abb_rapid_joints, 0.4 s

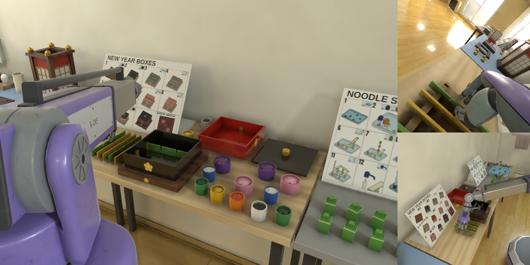R joints -29 76 290 37 -64 -78, 684 472 46, 0 0 -100, -6 100 0, 13, tips 15 34 122, 21 62 123, 4 62 123, -13 62 119, -28 64 108. Torso joints 691. Base. Camera -119 -336 619, 79 42 -45, 47 -88 0
MoveAbsJ [-28.9,76.3,289.5,37.1,-63.9,-77.9], vmax, fine, tool0;
g_MoveTo 13.4;
Set_thumb [15.4,33.6,121.8];
Set_index [20.9,62.1,122.7];
Set_middle [3.7,61.9,123.3];
Set_ring [-12.5,62.3,119.0];
Set_little [-27.9,64.2,108.1];
Set_torso [690.6];
Set_base [0.0,0.0,0.0];

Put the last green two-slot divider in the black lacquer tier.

MoveAbsJ [-28.9,75.4,292.6,37.3,-63.1,-78.5], vmax, fine, tool0;
g_MoveTo 13.2;
Set_thumb [15.5,33.6,121.7];
Set_index [21.0,62.8,122.9];
Set_ring [-12.5,61.7,119.0];
Set_little [-28.0,64.0,108.1];
